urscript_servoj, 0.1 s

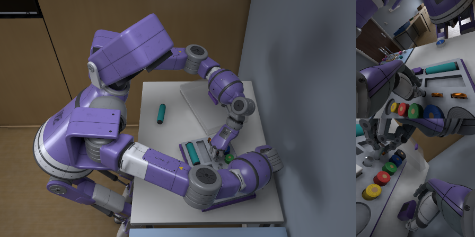R joints 113 29 -104 66 124 -43 -78, 627 -73 58, 26 1 -97, -3 100 0, 68, tips 15 5 124, 24 88 126, 6 88 125, -10 40 66. L joints 105 21 -88 80 116 -75 -83, 451 -27 80, -1 -5 -100, 70 71 -4, 7, tips 15 -36 125, 24 -55 125, 6 -59 126, -11 -43 55. Torso joints 380. Base. Camera 290 -776 1141, 1 66 -75, 100 -1 0
servoj([1.9729, 0.5111, -1.8108, 1.1494, 2.1674, -0.7472, -1.3636]) # right
rq_move(74) # right
set_thumb([0.015, 0.005, 0.124]) # right
set_index([0.024, 0.088, 0.126]) # right
set_middle([0.006, 0.088, 0.125]) # right
set_ring([-0.010, 0.040, 0.066]) # right
servoj([1.8402, 0.3720, -1.5384, 1.4036, 2.0256, -1.3051, -1.4510]) # left
rq_move(238) # left
set_thumb([0.015, -0.036, 0.125]) # left
set_index([0.024, -0.055, 0.125]) # left
set_middle([0.006, -0.059, 0.126]) # left
set_ring([-0.011, -0.043, 0.055]) # left
set_torso([0.380])
set_base([0.000, 0.000, 0.0000])

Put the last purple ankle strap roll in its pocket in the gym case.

servoj([1.9603, 0.5078, -1.8063, 1.1405, 2.1651, -0.7441, -1.3718]) # right
servoj([1.8311, 0.3682, -1.5404, 1.3955, 2.0192, -1.3016, -1.4571]) # left
rq_move(255) # left
set_thumb([0.014, -0.047, 0.121]) # left
set_index([0.023, -0.051, 0.124]) # left
set_middle([0.006, -0.052, 0.123]) # left
set_ring([-0.010, -0.043, 0.056]) # left
